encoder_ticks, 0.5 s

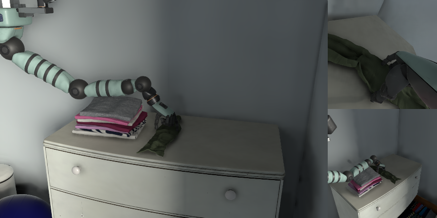R joints -6 55 50 11 -69 -5, 756 65 864, -3 0 -100, 100 -2 -3, 58, tips 15 -1 124, 25 99 125, 5 43 74, -11 40 66, -27 37 59. Torso joints 332. Base. Camera 1130 -1313 1447, -26 91 -32, 96 27 1
1981,2670,2615,2178,1263,1993,58,15,-1,124,25,99,125,5,43,74,-11,40,66,-27,37,59,332,0,0,2048

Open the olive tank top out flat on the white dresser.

1981,2670,2613,2179,1261,1992,34,16,14,126,24,82,128,5,43,71,-11,40,63,-27,37,57,332,0,0,2048
